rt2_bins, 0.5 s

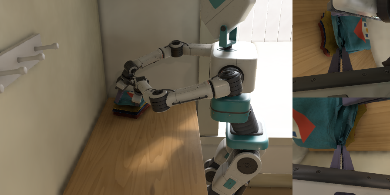R 702 -123 93, 43 -16 -89, 17 98 -9, 5. L 568 -98 93, 27 -60 -76, -14 -80 58, 6. Base. Camera 81 1556 887, 23 -89 -40, -97 -24 -4

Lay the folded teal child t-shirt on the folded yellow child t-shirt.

0 128 129 127 128 128 128 246 128 129 127 129 128 128 245 128 128 128
